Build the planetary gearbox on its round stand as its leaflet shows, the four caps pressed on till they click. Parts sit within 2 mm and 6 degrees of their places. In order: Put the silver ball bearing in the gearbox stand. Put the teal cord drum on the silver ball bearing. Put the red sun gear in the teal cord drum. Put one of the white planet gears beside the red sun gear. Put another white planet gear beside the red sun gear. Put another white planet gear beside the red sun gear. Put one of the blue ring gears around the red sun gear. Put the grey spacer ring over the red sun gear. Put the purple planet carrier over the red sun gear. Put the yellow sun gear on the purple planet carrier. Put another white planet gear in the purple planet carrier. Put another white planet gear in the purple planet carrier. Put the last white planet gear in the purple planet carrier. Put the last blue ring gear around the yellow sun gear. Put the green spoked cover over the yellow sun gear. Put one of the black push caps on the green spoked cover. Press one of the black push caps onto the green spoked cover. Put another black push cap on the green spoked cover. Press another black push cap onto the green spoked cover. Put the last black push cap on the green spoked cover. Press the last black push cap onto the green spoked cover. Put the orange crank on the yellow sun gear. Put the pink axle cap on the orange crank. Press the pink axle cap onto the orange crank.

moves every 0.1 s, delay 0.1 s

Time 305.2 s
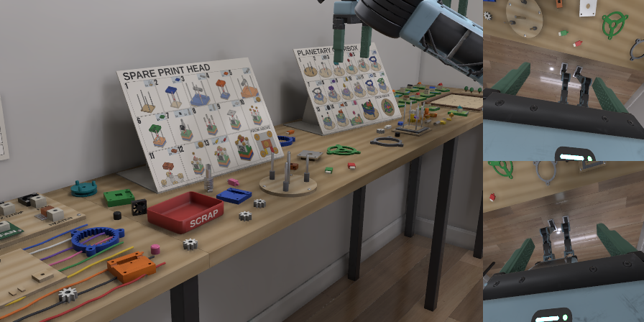C517 R647518618500600500567500575110e712491647 L567534559501600500567500574110e566500485

hold
R500497500e495504503 L500497500e497504502
R501491499e487510508 L501491500e493509505
R500484499e483508509 L500483500e492507508
R500477499500500501500e488496504 L500477499500500501500e493501509
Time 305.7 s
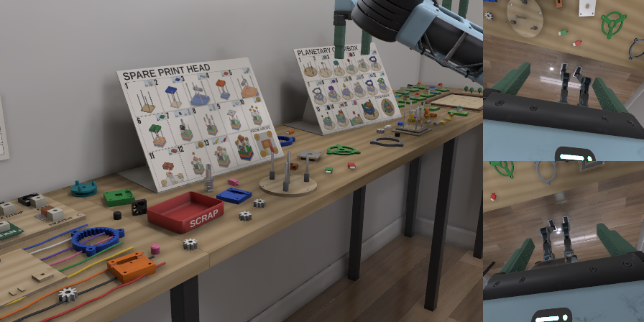C517 R648515618500600500567500575110e710493649 L567531559500600500567500574110e565502486

R501471499e495483498 L501471499e496496510
R501474499e500478496 L501474499e498492508
R501477500501500500500e501478496 L500477500500500500500e500487504
R500479500e502478497 L500479500e502483501
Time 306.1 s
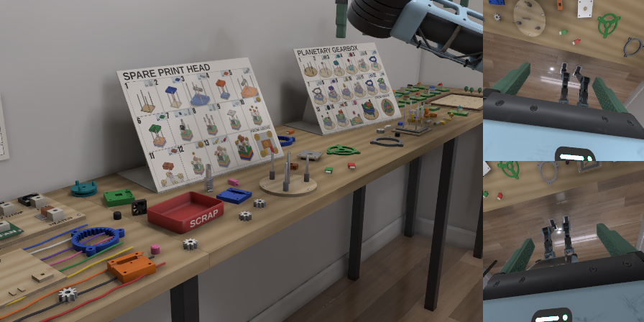C517 R648504617499600500567500575110e707488649 L567520558499600500567500574110e563500490

R500478499e502477496 L500477500e504479500
R500478500e503478496 L500478500e504478499
R500480500e503479496 L501481500500500500500e504480499
R499483501e503480496 L500483501e505482499
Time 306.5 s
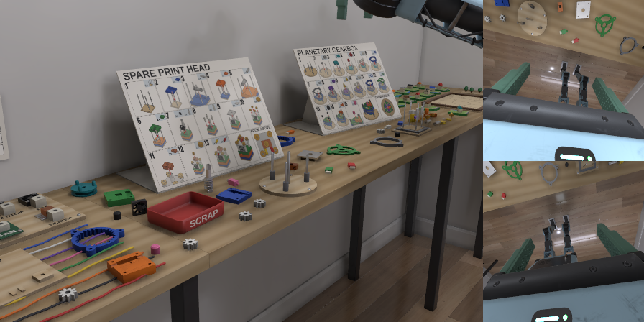C517 R648494617499600501567500575110e708478647 L567510558500600500567500574110e564492490

R498488501499500499500e503483497 L498488501e505483499
R498496502e502491499 L498497501499500499500e503490499
R498502502e502497500 L499503501
Re498503501 L499505501
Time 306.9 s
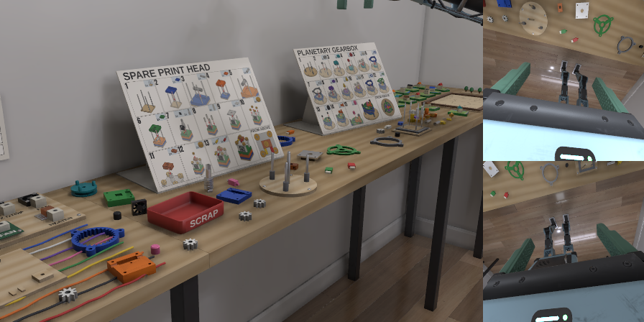C517 R647490618500600500567500575110e709471646 L567506559500600500567500574110e566484489

hold
hold
R501501501500500500492
R499513511501500502500e513497502
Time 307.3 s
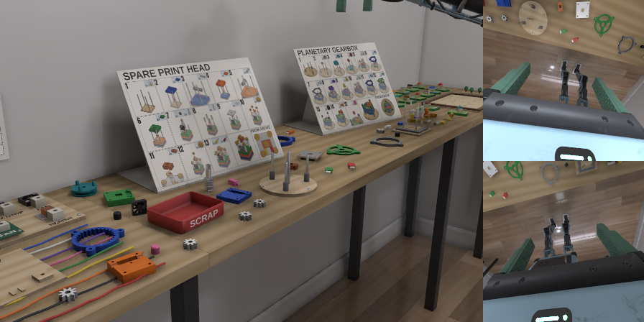C517 R647491618500600500567500575108e708472646 L567507559500600499567500574110e566485490

R497528523503500504488e525496504
R497540534505500505500e529502507
R496549540505500506488e525516512
R495552542505500507500e522524514
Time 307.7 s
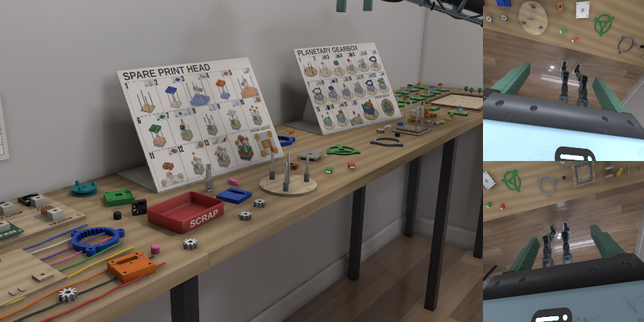C517 R646505629495600505567500575084e717472648 L567507559500600500567500574110e566485490

R494553542506499507488
R494551542506499507500
R495552542506500507488
R495552542506500507500
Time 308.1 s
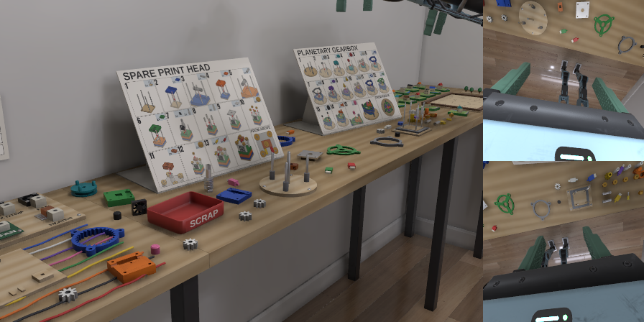C517 R644528647485598513566500575059e725484654 L566507559500600500567500574110e566485490

R495552542506500507487e514525506
R494551542506500507500
R494550540506500507493
R495544535505500506500
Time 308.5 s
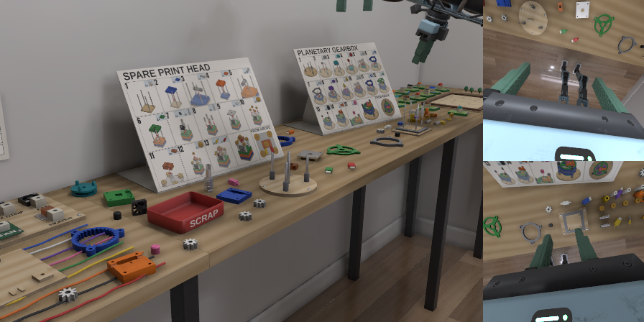C517 R642551665476595521566500575034e731495657 L567507559500600500567500574110e566485490

R496534528504500505500
R498518516
hold
hold
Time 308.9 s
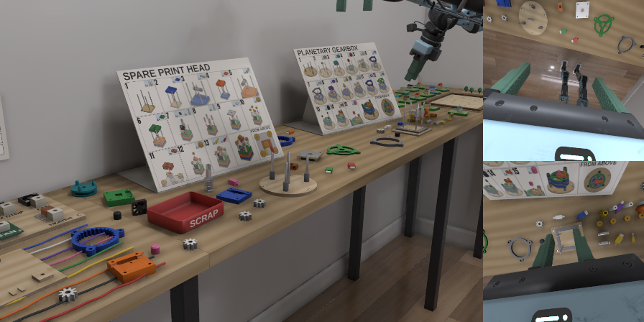C517 R641563675471592525566500575033e733503658 L567507559500600500567500574110e566485490

hold
hold
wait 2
B502503500
B504507500
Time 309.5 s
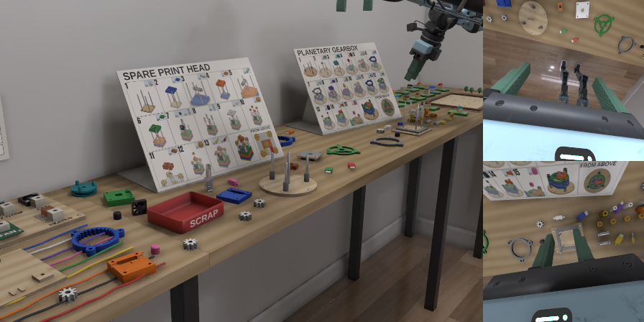C517 R641563675471592525566500575033e733503658 L567507559500600500567500574110e566485490

B506510500
B508513500
B510516500
B512519500
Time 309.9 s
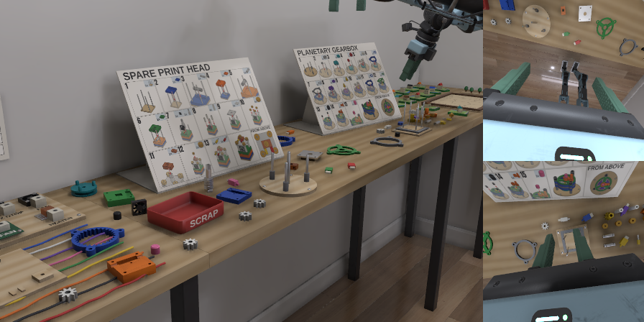C517 R635563673471592525566500575033e728503657 L561507557500600500567500574110e562485488

B514522500
B516525500
B517527500
B518529500
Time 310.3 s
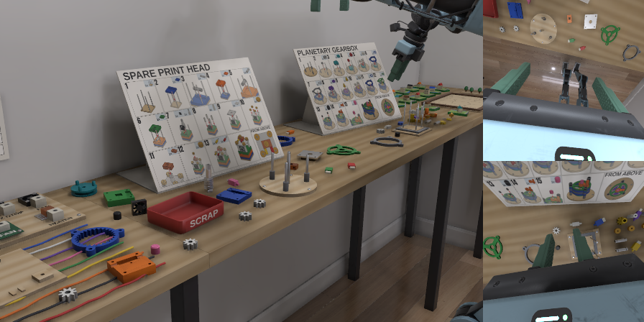C517 R624563670471592525566500575033e718503654 L550507554500600500567500574110e551485485

B519532500
B521534500
B522535500
B523536500
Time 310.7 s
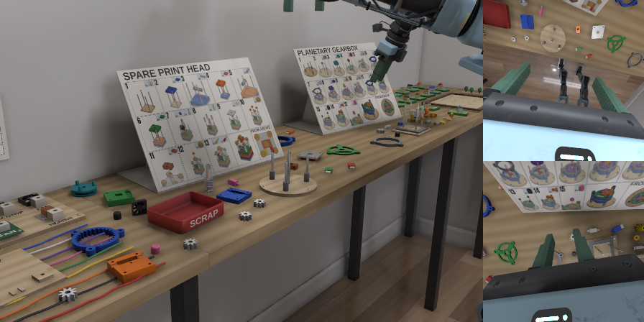C517 R608563665471592525566500575033e703503649 L534507549500600500567500574110e536485481

B523538500
B524539500
B524539500
B524539500
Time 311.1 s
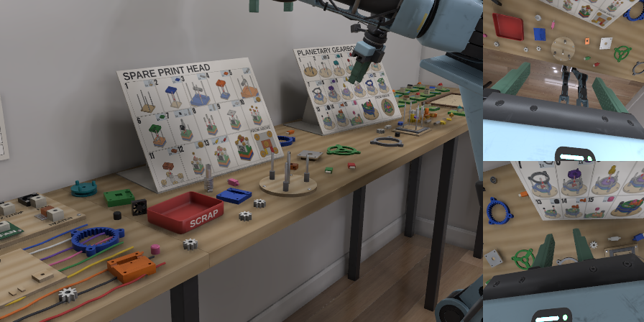C517 R590563659471592525566500575033e684503644 L516507544500600500567500574110e517485475

B525539500
B525539500
B524538500
B523537500
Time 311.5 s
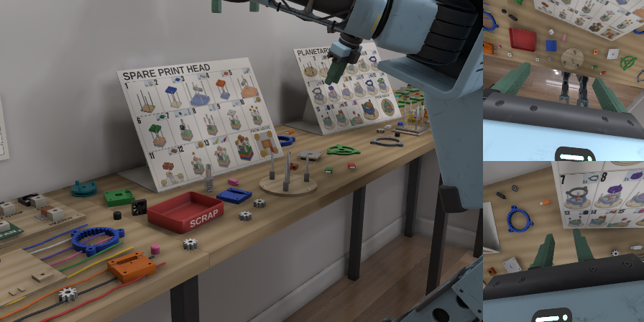C517 R570563654471592525566500575033e665503638 L496507538500600500567500574110e498485470

B522537500
B522535500
B521533500
B520531500
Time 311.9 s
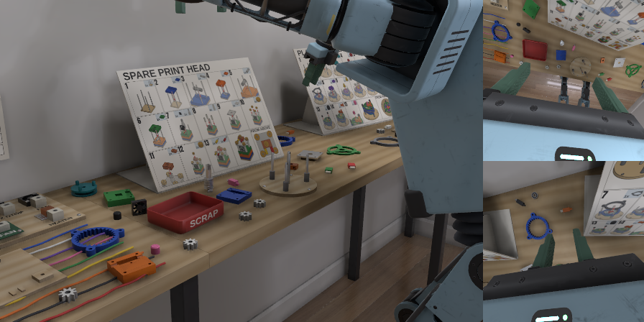C517 R553563648471592525566500575033e647503633 L478507533500600500567500574110e480485464

B518529499
B516527499
B515525500
B514522501
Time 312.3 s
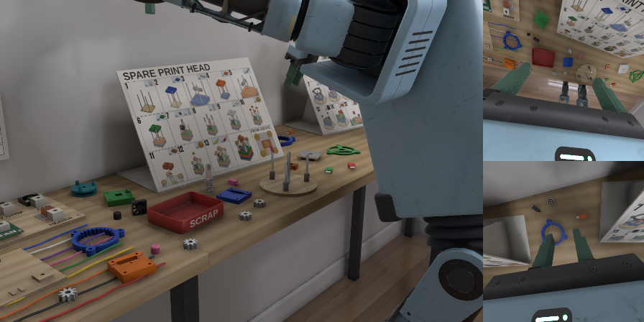C517 R539563645471592525566500575033e633503628 L465507529500600500567500574110e466485460

B512519500
B510515500
B507512500
B505509500
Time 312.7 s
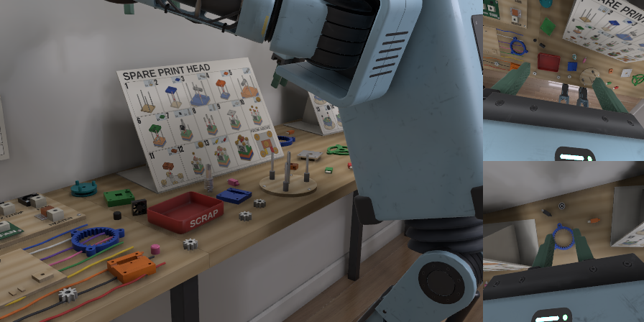C517 R530563642471592525566500575033e623503626 L455507526500600500567500574110e456485457

R501500500 B504506500
hold
hold
hold
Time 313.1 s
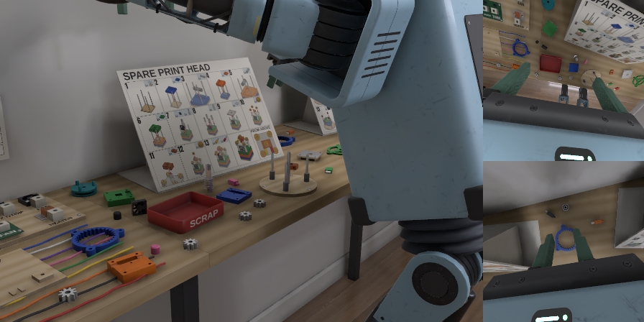C517 R527563641471592525566500575033e620503625 L453507525500600500567500574110e453485456

hold
hold
hold
hold
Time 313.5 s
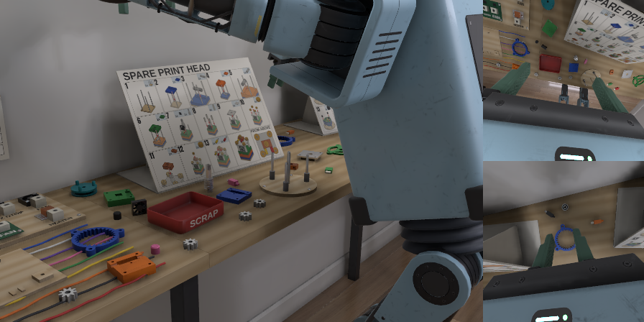C517 R528563641471592525566500575033e620503625 L454507525500600500567500574110e453485456

hold
R496510504
R490522508
R485534513
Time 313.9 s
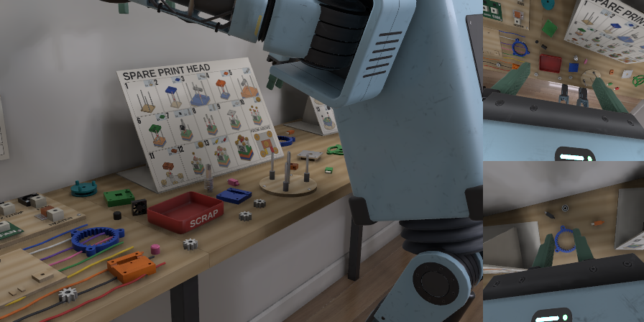C517 R527566643471592525566500575033e619503625 L454507525500600500567500574110e453485456

R482540517
R481543518
R482542516
R485535513501501501500
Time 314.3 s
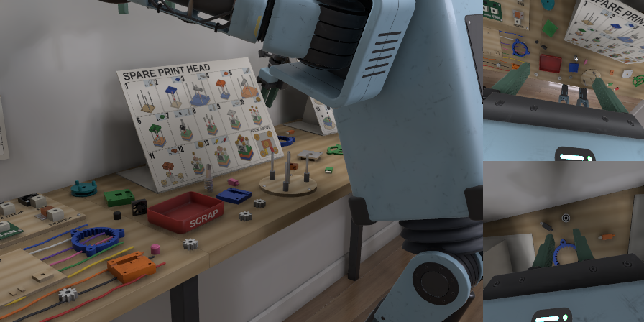C517 R519583650471592525566500575033e609511625 L453507526500600500567500574110e453485456

R489526510
R494513506
R498504502500500500500
hold
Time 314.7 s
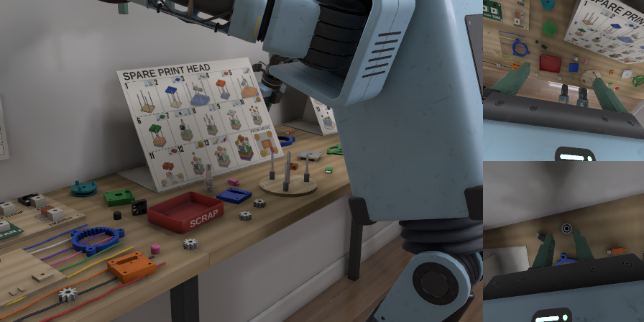C517 R515592653471592526567500575033e602517623 L453507526500600500567500574110e453485456

hold
R498512505
R496524510
R494527510
R494521508
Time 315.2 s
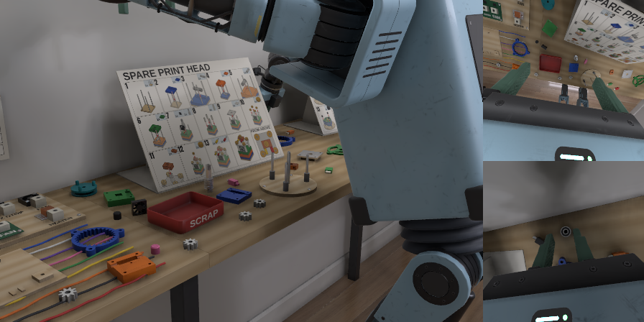C517 R514597655471592526566500575033e600520623 L454507525500600500567500574110e453485456

R496512504
hold
hold
hold
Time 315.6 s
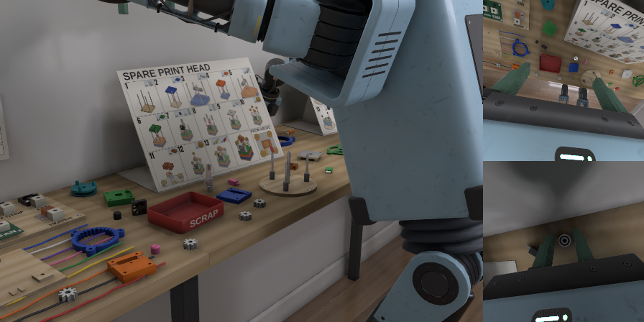C517 R513603657471592526566500575033e596523621 L453507526500600500567500574110e453485456

hold
R500502500
R500505500
R500506500
R500506501e497499499
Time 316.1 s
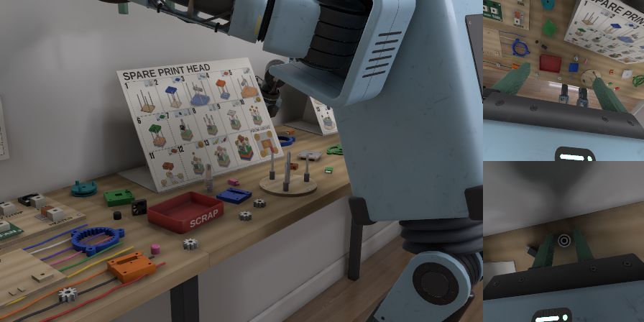C517 R513605657471592526566500575033e596524621 L454507526500600500567500574110e453485456

R500506500
R500500500e501502500
hold
hold
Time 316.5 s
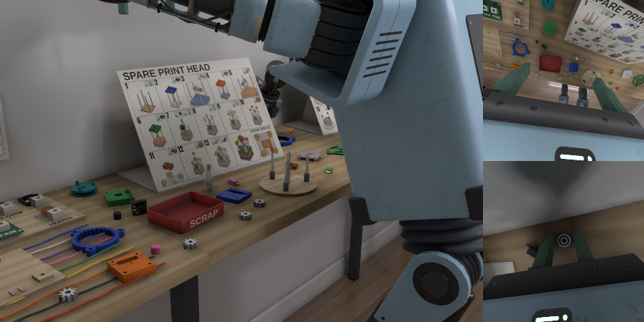C517 R513605657471592526567500575033e596524621 L453507525500600500567500574110e453485456

hold
hold
hold
R499501500500500500467
hold
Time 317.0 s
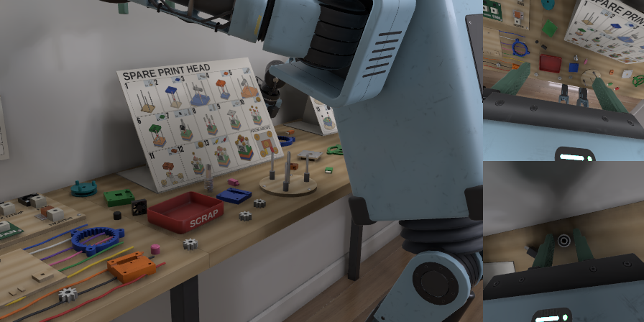C517 R513605657471592526567500575033e596524621 L454507526500600500567500574110e453485456

hold
hold
R500501500
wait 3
R504489497
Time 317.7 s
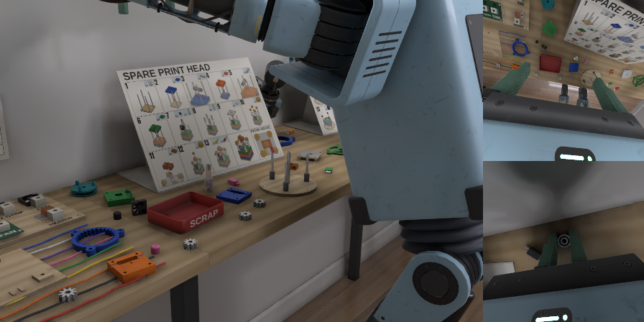C517 R513605657471592526567500575021e596524621 L454507525500600500567500574110e453485456

R508475493
R512463491500499500500
R515459487
R520454483500497500500
